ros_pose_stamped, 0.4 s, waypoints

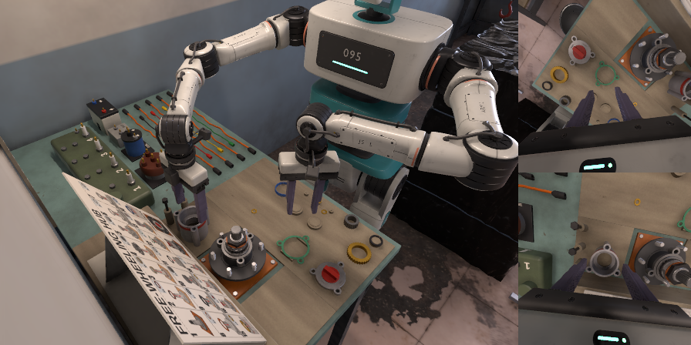R 577 -172 908, 0 0 -100, 5 100 0, 85. L 417 72 954, 1 0 -100, 70 -71 1, 50. Base. Camera 919 358 1602, -56 -47 -68, -65 76 1
right_pose: {position: {x: 0.5772, y: -0.1717, z: 0.9081}, orientation: {x: 0.026, y: 1.000, z: 0.000, w: 0.001}}
right_gripper: {position: 0.0849}
left_pose: {position: {x: 0.4168, y: 0.0722, z: 0.9542}, orientation: {x: 0.926, y: 0.378, z: 0.005, w: 0.003}}
left_gripper: {position: 0.0502}
base: {forward: 0.0000, left: 0.0000, turn_left: 0.000}

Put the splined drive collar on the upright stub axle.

right_pose: {position: {x: 0.5773, y: -0.1718, z: 0.9081}, orientation: {x: 0.026, y: 1.000, z: 0.000, w: 0.001}}
left_pose: {position: {x: 0.3300, y: 0.1159, z: 0.9159}, orientation: {x: 0.767, y: 0.642, z: 0.001, w: 0.001}}
